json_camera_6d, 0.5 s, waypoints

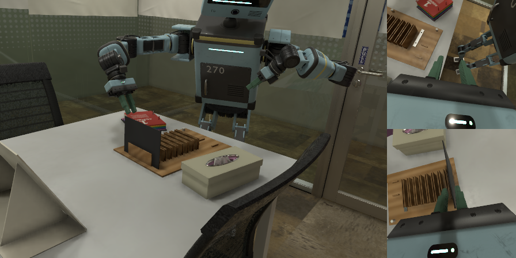R -238 -71 1278, 40 91 -13, -68 20 -70, 18. L 258 -190 1495, -64 50 58, 54 -25 81, 39. Base. Camera 576, 7 -94 -34
{"right": {"position": [-0.238, -0.071, 1.278], "rotation": [0.609, -0.371, -0.701, -0.685, 0.200, -0.701], "gripper": 0.018}, "left": {"position": [0.258, -0.190, 1.495], "rotation": [-0.543, -0.832, 0.109, 0.539, -0.246, 0.806], "gripper": 0.039}, "base": [0.000, 0.000, 0.000]}

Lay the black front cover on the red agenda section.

{"right": {"position": [-0.216, -0.019, 1.271], "rotation": [0.606, -0.369, -0.705, -0.686, 0.208, -0.698], "gripper": 0.018}, "left": {"position": [0.258, -0.190, 1.494], "rotation": [-0.543, -0.833, 0.109, 0.539, -0.246, 0.806], "gripper": 0.039}, "base": [0.000, 0.000, 0.000]}
